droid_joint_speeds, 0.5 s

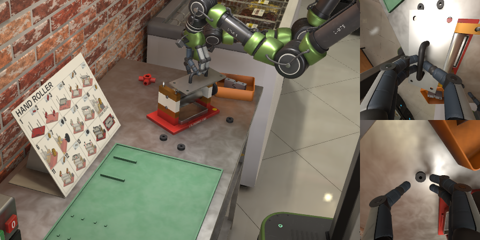R joints 0 15 76 -28 -61 -132, 613 -264 893, 1 0 -100, -76 65 0, 38, tips 0 -28 145, 12 27 146, -12 27 147. L joints -23 32 80 5 -93 165, 590 6 1063, -27 22 -94, 72 -60 -35, 6, tips 0 13 145, 12 -10 147, -12 -10 146. Torso joints 762. Base. Camera 533 1581 1859, 6 -84 -54, -99 -11 7

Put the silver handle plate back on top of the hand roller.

[0.00, -0.01, 0.01, 0.00, 0.00, 0.00, 0.69, 0.000, 0.000, 0.000, 0.000, 0.000, 0.000, 0.000, 0.000, 0.000, -0.04, 0.18, -0.39, -0.01, 0.21, 0.02, 1.00, 0.000, 0.000, 0.000, 0.000, 0.000, 0.000, 0.000, 0.000, 0.000, 0.000, 0.000, 0.000, 0.000]
